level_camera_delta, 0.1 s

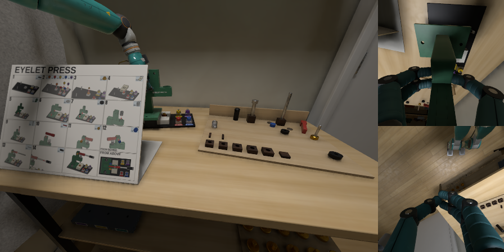R 353 -70 -76, 0 100 0, -80 -1 60, 0, tips 0 -7 145, 12 3 146, -12 3 146. L -163 103 557, 33 94 2, -6 0 100, 28, tips 0 24 130, 12 -21 131, -12 -21 131. Base. Head 37 26. Camera 266, 0 44 90, 100 0 0

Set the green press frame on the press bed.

R500500499500500500500t500501500i500499499m500499499 L492495508500500500485t500483490i500513494m500514492
